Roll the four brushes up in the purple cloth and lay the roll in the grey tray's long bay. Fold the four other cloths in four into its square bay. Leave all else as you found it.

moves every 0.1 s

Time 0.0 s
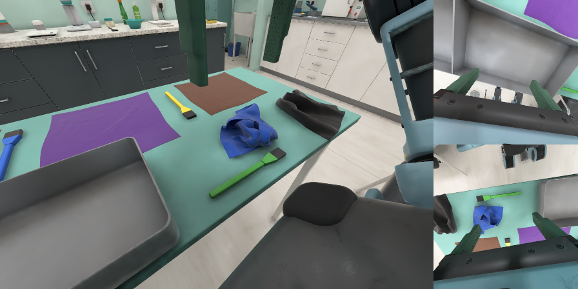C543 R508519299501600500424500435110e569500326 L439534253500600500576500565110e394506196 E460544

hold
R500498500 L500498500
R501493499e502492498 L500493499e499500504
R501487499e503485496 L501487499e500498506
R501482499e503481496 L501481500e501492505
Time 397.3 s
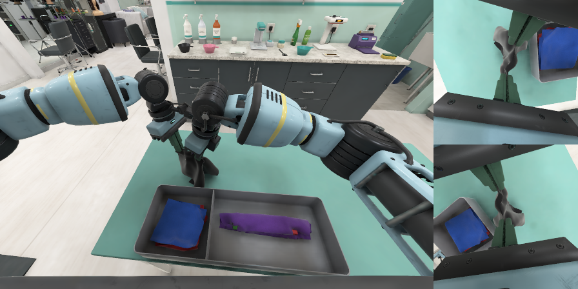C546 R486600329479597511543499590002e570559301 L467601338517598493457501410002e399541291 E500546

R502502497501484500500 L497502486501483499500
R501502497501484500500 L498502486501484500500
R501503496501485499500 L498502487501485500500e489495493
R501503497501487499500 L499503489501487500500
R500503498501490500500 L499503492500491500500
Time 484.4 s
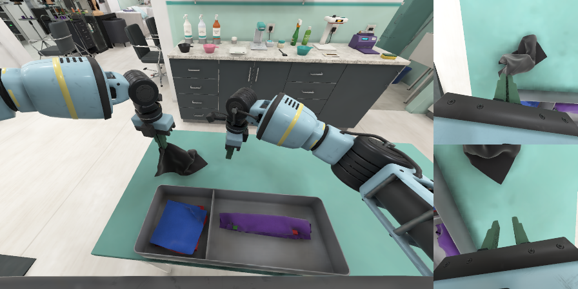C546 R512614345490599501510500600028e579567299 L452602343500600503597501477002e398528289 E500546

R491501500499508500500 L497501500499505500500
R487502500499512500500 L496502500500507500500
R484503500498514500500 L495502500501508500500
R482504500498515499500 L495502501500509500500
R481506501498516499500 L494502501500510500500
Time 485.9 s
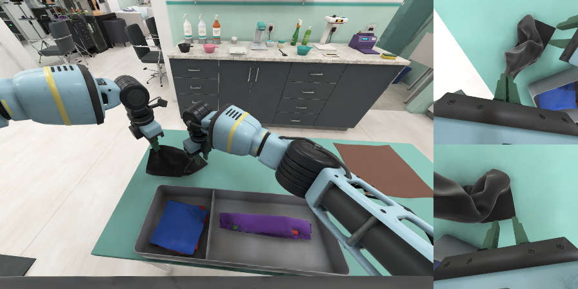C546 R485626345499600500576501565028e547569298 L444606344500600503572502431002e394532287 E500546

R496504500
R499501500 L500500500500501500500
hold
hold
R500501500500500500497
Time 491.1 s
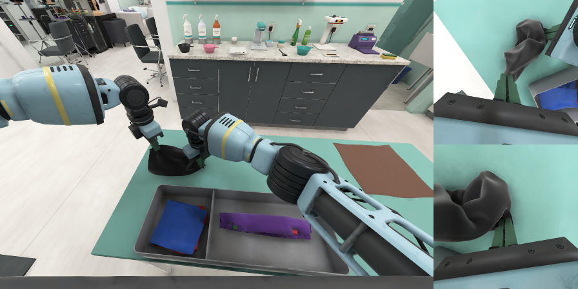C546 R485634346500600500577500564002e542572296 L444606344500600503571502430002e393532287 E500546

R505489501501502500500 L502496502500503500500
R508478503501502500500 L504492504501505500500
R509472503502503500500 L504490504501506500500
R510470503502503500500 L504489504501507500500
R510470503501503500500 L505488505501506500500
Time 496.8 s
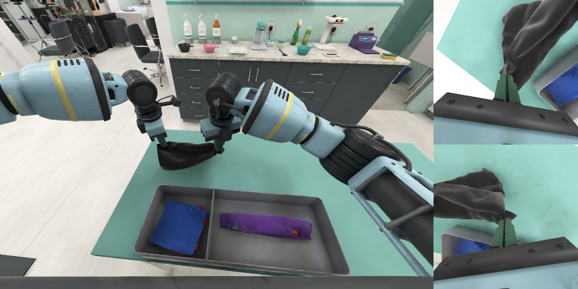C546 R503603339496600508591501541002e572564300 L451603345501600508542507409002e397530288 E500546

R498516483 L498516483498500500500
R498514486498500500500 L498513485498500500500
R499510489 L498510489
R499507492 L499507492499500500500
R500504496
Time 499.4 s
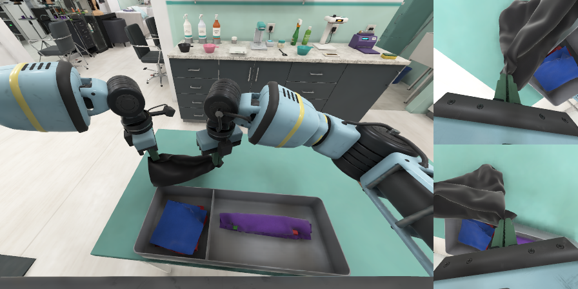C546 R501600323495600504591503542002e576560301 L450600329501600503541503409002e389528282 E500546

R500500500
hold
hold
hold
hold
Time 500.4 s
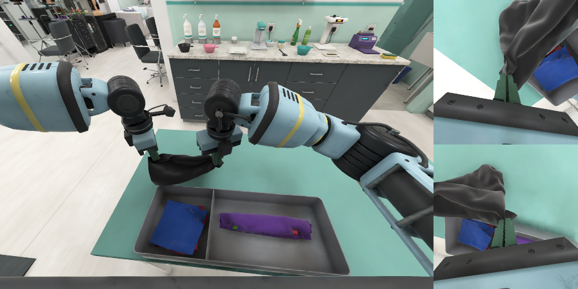C546 R501600323495600504591503542002e576560301 L450600329501600503541503409002e389528283 E500546

hold
hold
hold
hold
hold
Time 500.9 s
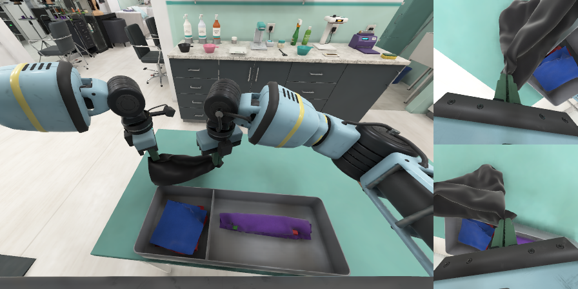C546 R501600323495600504591503542002e576560301 L450600329501600503541503409002e389528283 E500546

hold
hold
hold
hold
hold
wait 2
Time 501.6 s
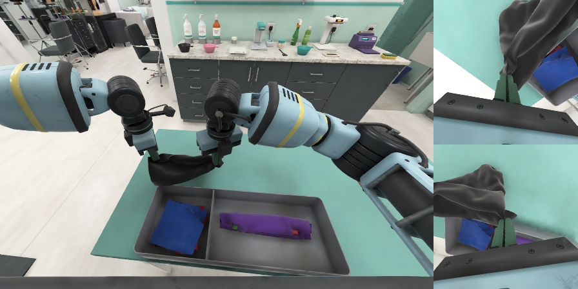C546 R501600323495600504591503542002e576560301 L450600329501600503541503409002e389528283 E500546

hold
hold
R500499500 L500499500
R500493500 L500493500
R500486501501501500500 L500486501e501491499
R500480504e499482502 L500480504501500500500e502487498
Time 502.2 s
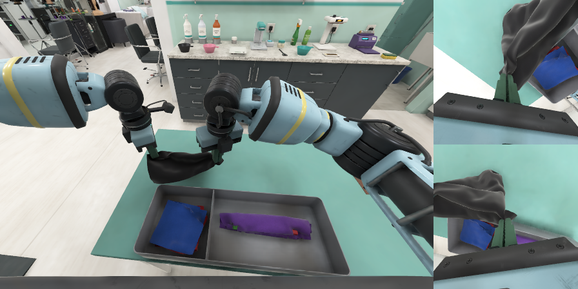C546 R501596324495600504591503541002e576559301 L450596329501600504541503409002e389527282 E500546

R501477508501500499500e500474503 L501477508
R502480516503500499500e499478502 L502480516502500500500
R503486523504500500500 L502487523504500500500
R503492527504501500500 L503492528505500500500
R503498529504501499500 L503498529504500500500
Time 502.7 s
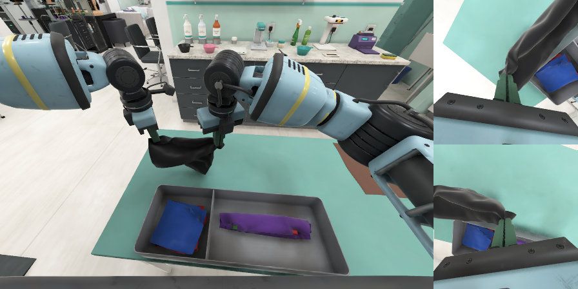C546 R502588335496599510591500541002e574549302 L451589340501600509542508409002e392523284 E500546

R503504529505500499500 L503504529505500500500
R503510527505500500500 L503510527505500499500
R502515525505500500500 L503515525505500499500
R502518523505500500500 L503517523505500500500e509508507
R502519522505500499500 L502519522505500500500e511507508
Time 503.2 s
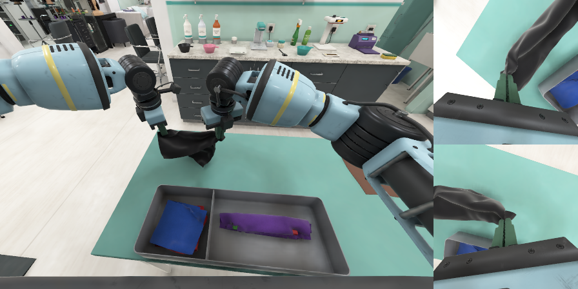C546 R504595348497598518591496541002e572551302 L452595354501598517542515410002e398527289 E500546

R503518522505500499500 L502519523505500499500
R502517523505500500500 L503518523505500499500
R502518523505500500500 L503518523505500499500
R502518523506501500500 L503517524506500499500
R503518523506501499500 L502518523506500500500
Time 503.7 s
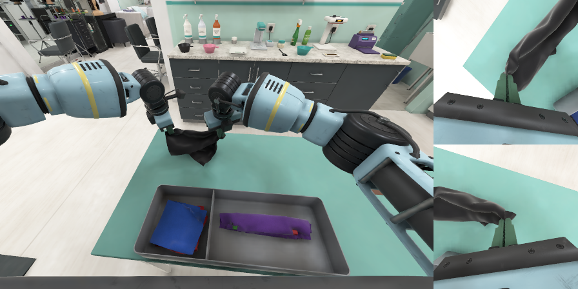C546 R505605361498596527591491540002e569555302 L453605366503596526542523412002e404534293 E500546

R502518523506500499500 L503518522506500500500
R502518523506500500500 L503518523506500499500
R503519522506500500500 L502519523506500499500e513511506
R502518522506500500500 L502519522506500499500e513512506
R501517519505500500500 L502516520506500500500
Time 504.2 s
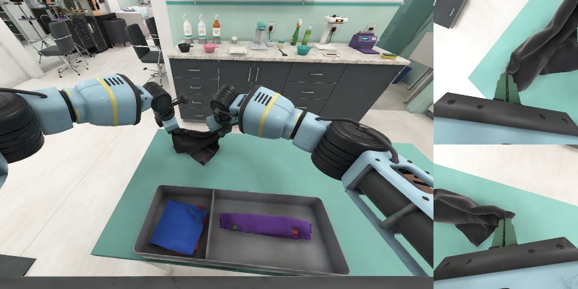C546 R506615373498593537591487539002e564559302 L454615378503593536542531415002e411541296 E500546

R502515516505500499500 L502515516505500500500
R501510513504500499500 L501511513504500500500
R501508508 L501508508
R501504504501500500500 L501503505
L501501501501500499500
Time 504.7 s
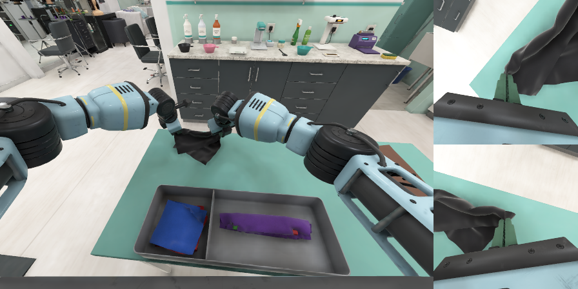C546 R506619378499591541591484538002e561562301 L455620383503592540542535416002e415546298 E500546

L500500500
R500500500501501500500
hold
R500500500500500500500
hold
hold
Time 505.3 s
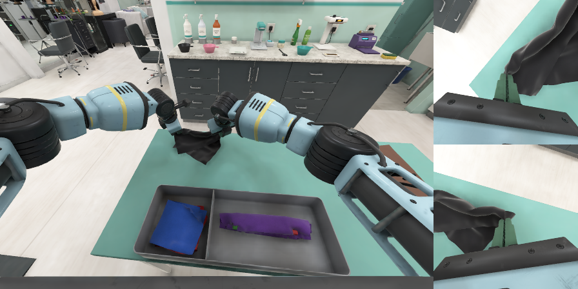C546 R506619378499591541591484538002e561562301 L455620383504591541542535416002e414546298 E500546

L500500500500500500506
hold
L500500500500500501513
hold
R500500500500499500500 L500499500500499500506
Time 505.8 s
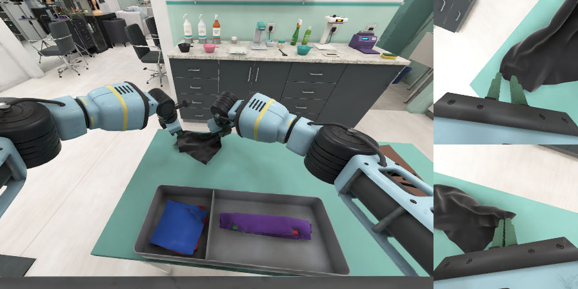C546 R506619378499591541591484538002e561562301 L455620383503591541542536416026e415546298 E500546

R501500499499496499500 L500494498499498499500
R504501498497493498500 L500488495497497499500
R508501497496489497500 L501485491495496499500
R510502496496486496500 L502487487493494498500
R511502496496484497500 L504492485492493498500
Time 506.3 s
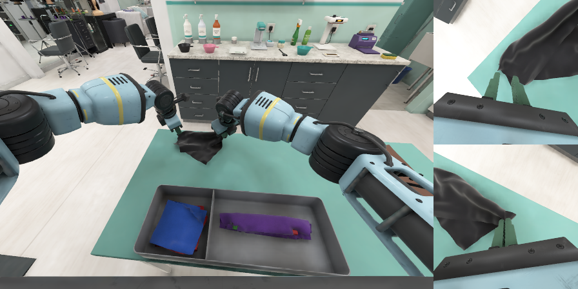C546 R510620376496593536581482555002e564561301 L455614379503594533550528418026e413543297 E500546

R510502495496484497500 L508498483491492497500
R510502495496484498500 L514501482491492497500
R509502495496483498500 L518502480491491497497e509498503
R510503495497483498500 L521502479490491497497e512496503
R509503495498483498500 L522502479490490498500
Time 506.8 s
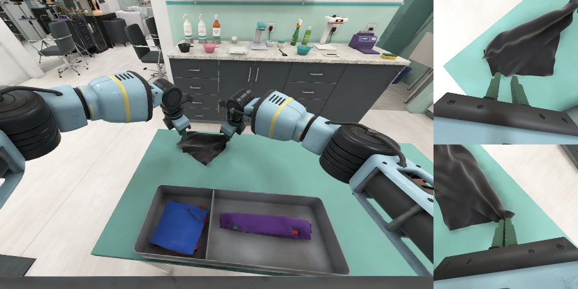C546 R515621373490596527560484579002e570562301 L464614369504598517564511424023e417542298 E500546

R508502496498484498500 L523506479491489499500
R508501497499484498500 L525510478492489500500
R507501497499485499500 L524515479492488501500
R507501497499486499500 L524519481493489501500
R505500498500488499500 L521521484494490501500
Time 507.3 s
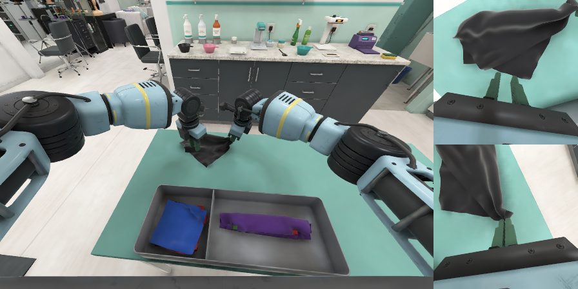C546 R519622372486597522535484592002e574562300 L477622358502600504579501438023e425545300 E500546

R503500499500491499500 L518518486495492502500
R502500499500494499500 L513514490497494502500
R502500499500496499500 L510510493498496501500
hold
R500500500500499500500 L502502499
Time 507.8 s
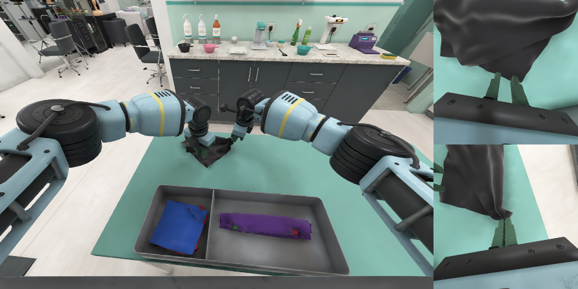C546 R520622371485597520527484595002e575562300 L483627354499600500583500445023e432549301 E500546

hold
L500500500
hold
L501502499500502500500
L503505497500505500500
L505507494500508499500e502500501
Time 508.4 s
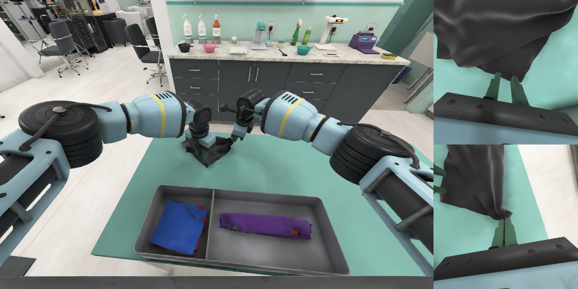C546 R520622371485597520526484595002e576562300 L484629353500600500581500441023e432550301 E500546

L507508494500509499500
L506508494501509500500
L506508494501508500500
L504506496500506500500
L503504497500505500500
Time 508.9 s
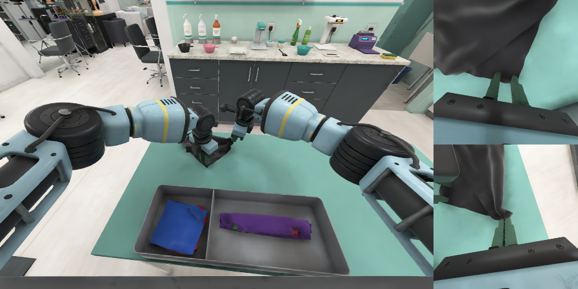C546 R520622371485597520526484595002e575562300 L487632350500600500571500430023e433551301 E500546

hold
hold
hold
L500501500
L500503500
L500504500
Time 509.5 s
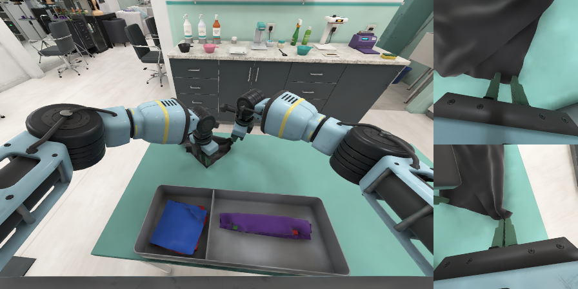C546 R520622371485597520526484595002e576562300 L487633350500600500570500429023e433551301 E500546

L500504500
L500504500
L500504500
L500504500
hold
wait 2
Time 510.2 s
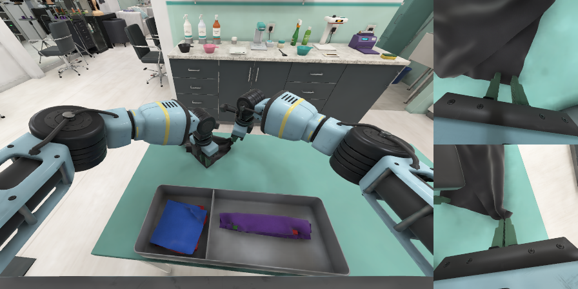C546 R520622371485597520526484595002e575562301 L487634350500600501570500429023e434552301 E500546

hold
L500503500500500500496
hold
hold
hold
L500504500500500500496
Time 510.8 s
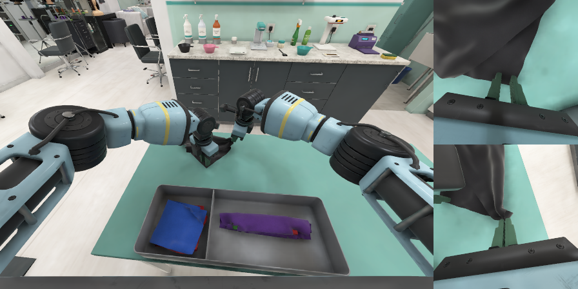C546 R520622371485597520526484595002e575562300 L487634350500600501570501429015e434552301 E500546

hold
L500504500500500500497
hold
L500503500499500500497
hold
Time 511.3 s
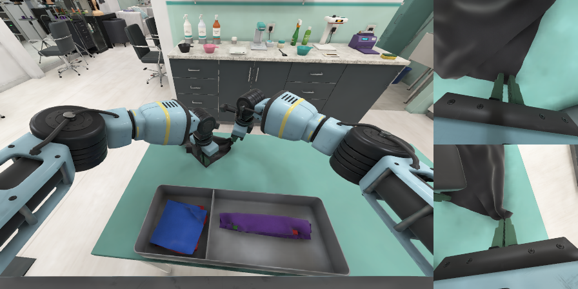C546 R520622371485597520526484595002e575562300 L487634350500600500570500429011e434552301 E500546

L500504500
hold
L500504500500500500497
hold
L500504500500500500497
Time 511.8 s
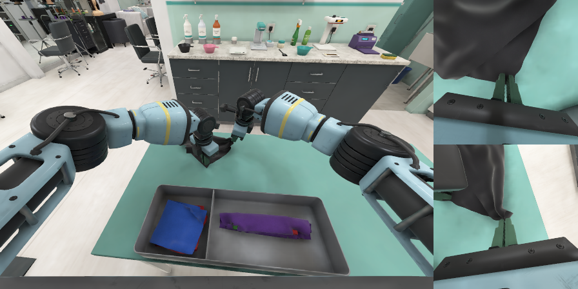C546 R520622371485597521526484595002e575562301 L487634350500600500570500429000e434552301 E500546

hold
L499503500
hold
hold
L499504500
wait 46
L499499500
L498495500500500500511
L497491502
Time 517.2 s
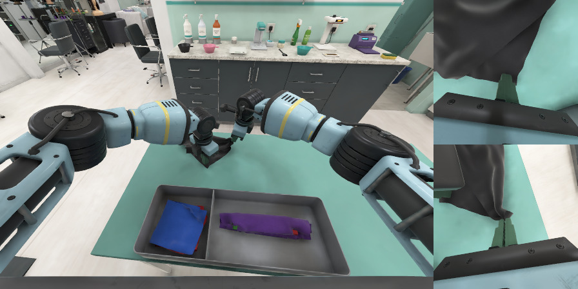C546 R520622371485597520526484595002e575562300 L487633350500600500570500429000e433552301 E500546

L497491503500500500525
L497494502
L498498502500500500510
L498499502
L499500502500500500505
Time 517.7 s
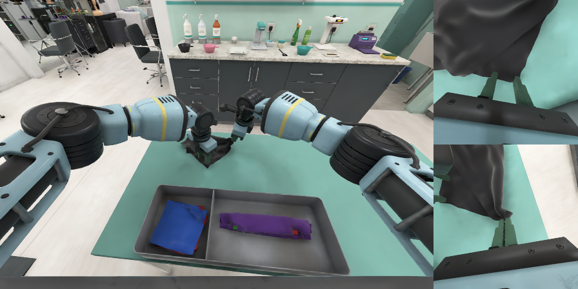C546 R520621371485597521526484595002e576562300 L485631351500600500570500429035e432550301 E500546

L499500502
hold
hold
hold
L501505501
L502508501
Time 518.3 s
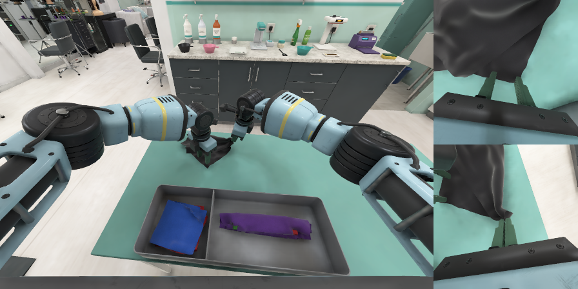C546 R520622371485597521526484595002e576562300 L485631352500600501570500429040e433551301 E500546

L502507501
hold
hold
hold
L499501500
L499502500
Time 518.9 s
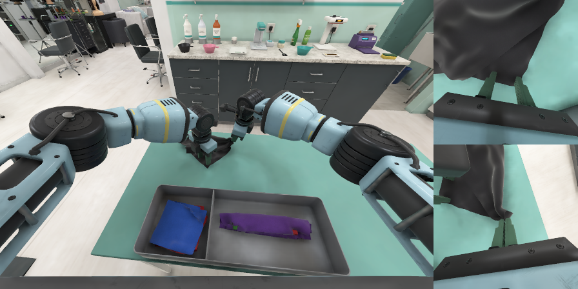C546 R520622371485597520526484595002e575562300 L485633352500600500570500429040e434552301 E500546

L500504500
L500504500
L500504500499500500500
L500504500
L500505499
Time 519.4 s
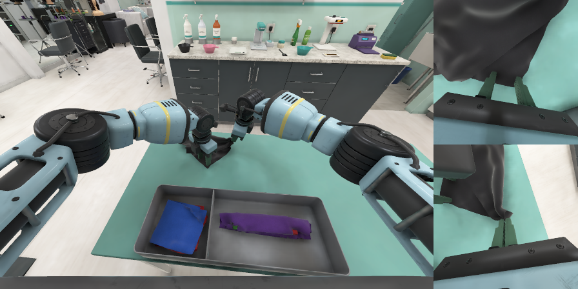C546 R520622371485597521526484595002e576562301 L486634353500600500570500429040e434553301 E500546

hold
hold
hold
L500504500
L500504500500500500496
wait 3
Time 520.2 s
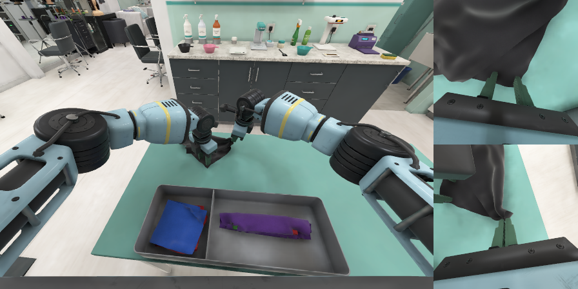C546 R520622371485597520526484595002e575562301 L486634353499600500570501429036e435553301 E500546

L500504500500500499496
hold
L500504499500500500497
hold
L500504499500500500497
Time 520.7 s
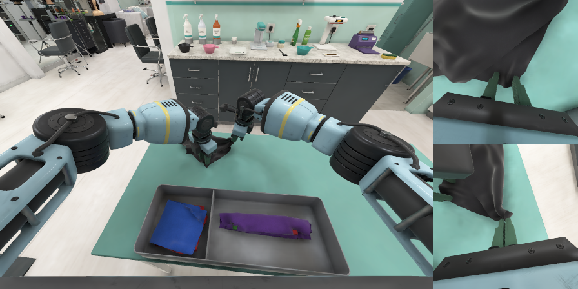C546 R520622371485597521526484595002e575562300 L486634353500600501570501429026e434553301 E500546

hold
hold
L499504499499500500500
L499504499499500500497
hold
L500504499
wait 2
L500505499
hold
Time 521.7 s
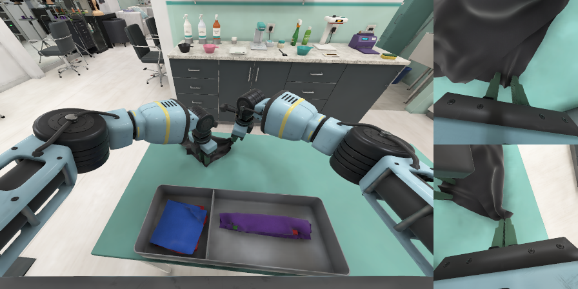C546 R520622371485597521526484595002e576562301 L486634353500600501570500429024e434553301 E500546

L500504499
L500504499500500500496
hold
L499504499500500500497
hold
L500505500499500500497
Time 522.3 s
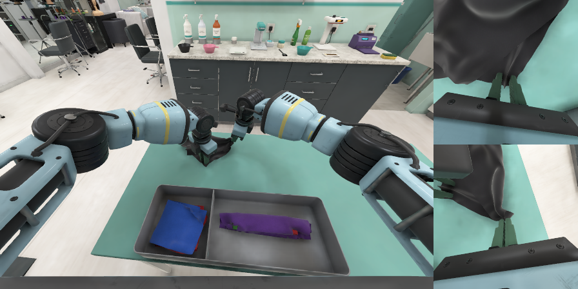C546 R520622371485597520526484595002e575562300 L486634353500600501570501429017e434553301 E500546

hold
L500504499
hold
L499504499500500500497
hold
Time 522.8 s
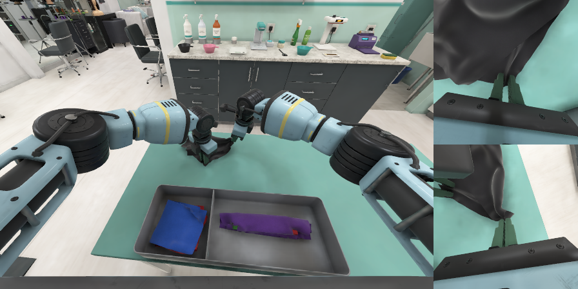C546 R520622371485597520526484595002e575562300 L486634353500600501570500429011e434553301 E500546

hold
hold
L500505499500500500497
L500505499500500500497
L499504500499500500497
hold
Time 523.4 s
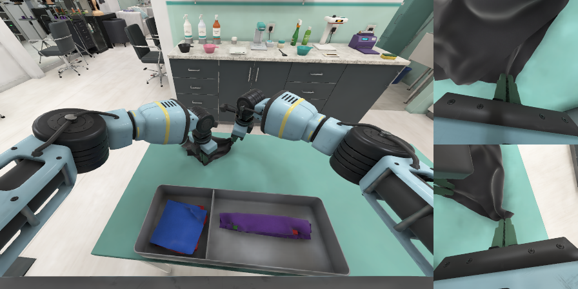C546 R520622371485597521526484595002e575562301 L486634353500600500570500429003e434553301 E500546

L499505500500500500497
hold
L499504500
L499504500500500500504
hold
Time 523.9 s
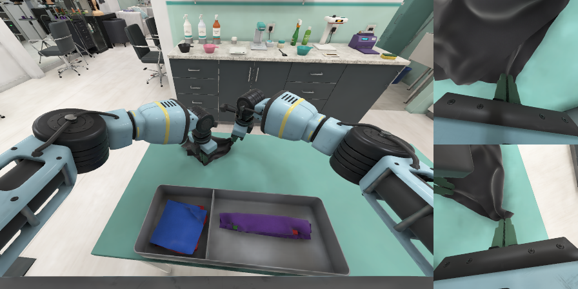C546 R520622371485597521526484595002e575562300 L486634353500600501571500429002e434553301 E500546

hold
hold
hold
R499494501500499499500 L497497501500502501500
R498487501501499499500 L495488504501504501500
R497479502502499498500 L492477507502507500500
